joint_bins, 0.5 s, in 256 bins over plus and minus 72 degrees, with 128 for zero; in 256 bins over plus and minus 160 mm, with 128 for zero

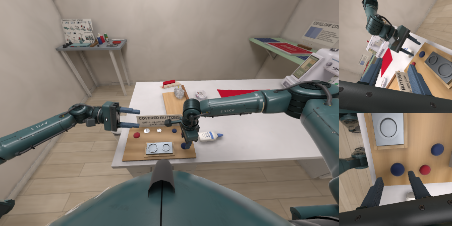R joints 84 31 -106 109 -101 73 -20, 393 -95 73, 0 0 -100, 99 16 0, 53. L joints 47 59 -63 101 -30 53 -163, 424 116 210, -3 -98 -18, -31 18 -94, 54. Torso joints 389. Base. Camera 110 -4 558, 70 -3 -71, -5 -100 0

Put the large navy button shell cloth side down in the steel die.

125 126 127 123 126 126 138 122 113 122 140 125 135 130 119 126 127 128 128 128
